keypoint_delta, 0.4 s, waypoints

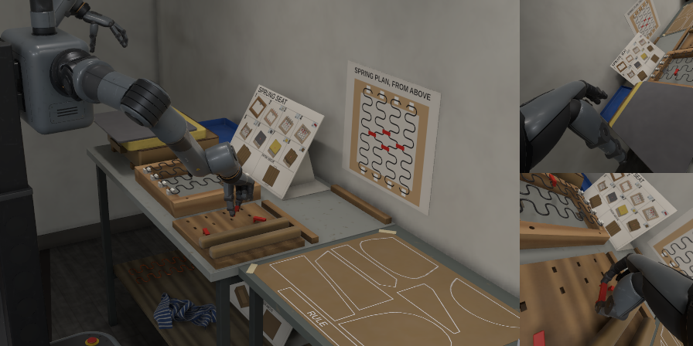R -58 901 1937, 1 100 -1, 47 0 88, 19, tips 16 21 123, 26 69 125, 6 44 67, -13 40 59. L -539 586 2628, 17 98 3, -98 18 -7, 96, tips 17 13 122, 29 -106 123, 6 -107 125, -18 -107 121. Base. Camera 960, 0 38 93, 100 -1 0

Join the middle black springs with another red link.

R467471590512500511488499489t502512498i499488497m500501496r500501498 L500500501t500500500 B500500500
